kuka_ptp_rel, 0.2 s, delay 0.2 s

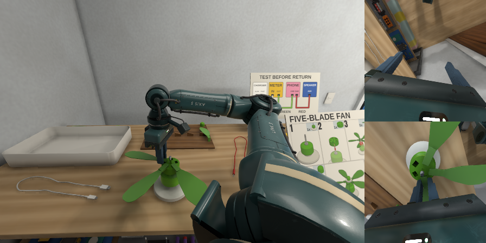R joints 126 79 -112 119 -77 98 -158, 357 -353 120, 0 1 -100, -30 95 1, 14. L joints 138 29 -119 76 -50 98 -141, 485 192 287, 0 0 -100, 0 100 0, 110. Torso joints 265. Base. Head -55 24. Camera 82 -76 427, 52 -75 -41, -82 -57 0

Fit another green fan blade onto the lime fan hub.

R: PTP_REL {A1 -0.17, A2 -0.33, A3 0.02, A4 -0.28, A5 0.18, A6 0.00, A7 -0.64}
R: GRIP(0.0)
